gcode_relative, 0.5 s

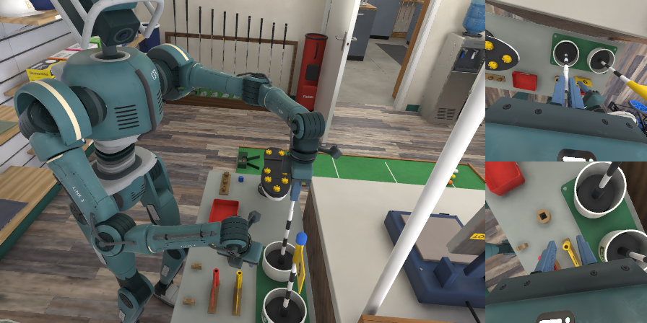R 511 -69 112, -5 39 -92, 98 19 3, 40. L 588 54 302, 0 0 -100, 40 -92 0, 7. Base. Camera 750 -584 836, -37 74 -56, 87 49 6

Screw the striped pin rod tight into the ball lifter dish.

T1 G91 G1 X-1.8 Y-2.5 Z-2.9 A-1.4 B0.9 C1.4 S39.6
T2 G91 G1 X0.1 Y0.4 Z0.8 A-0.2 B0.1 C-44.7 S18.1
